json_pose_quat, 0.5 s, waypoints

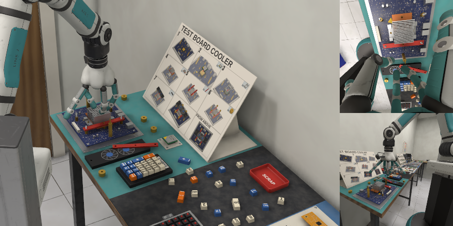R 503 -181 122, -1 -1 -100, -46 -89 1, 24, tips 0 -20 147, 113 -37 129, 12 16 146, -11 16 146, -113 -37 129. Base. Camera -953 -409 1085, 83 1 -56, 3 -100 4
{"arm": {"position": [0.503, -0.181, 0.122], "rotation": [0.004, 0.971, -0.238, -0.003], "gripper": 0.024, "thumb": [0.000, -0.020, 0.147], "index": [0.113, -0.037, 0.129], "middle": [0.012, 0.016, 0.146], "ring": [-0.011, 0.016, 0.146], "little": [-0.113, -0.037, 0.129]}, "base": [0.000, 0.000, 0.000]}

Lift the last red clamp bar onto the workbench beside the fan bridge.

{"arm": {"position": [0.512, -0.142, 0.077], "rotation": [0.001, 0.876, -0.483, -0.001], "gripper": 0.023, "index": [0.112, -0.036, 0.129], "middle": [0.011, 0.016, 0.146]}}
